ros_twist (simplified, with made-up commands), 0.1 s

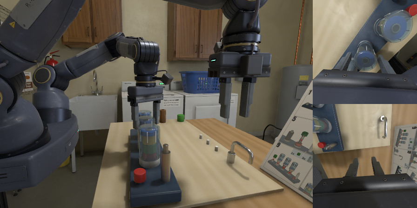R 571 -362 203, 0 0 -100, 100 -9 0, 36. L 424 -139 127, 0 0 -100, -90 -44 0, 73. Base. Camera 315 -646 280, 27 95 -17, 96 -27 0

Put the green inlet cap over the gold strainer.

right_twist: {linear: {x: 0.000, y: 0.000, z: 0.000}, angular: {x: 0.00, y: 0.00, z: 0.00}}
right_gripper: {position: 0.036}
left_twist: {linear: {x: -0.001, y: 0.000, z: 0.022}, angular: {x: 0.00, y: 0.00, z: 0.00}}
left_gripper: {position: 0.073}
cmd_vel: {linear: {x: 0.000, y: 0.000}, angular: {z: 0.00}}
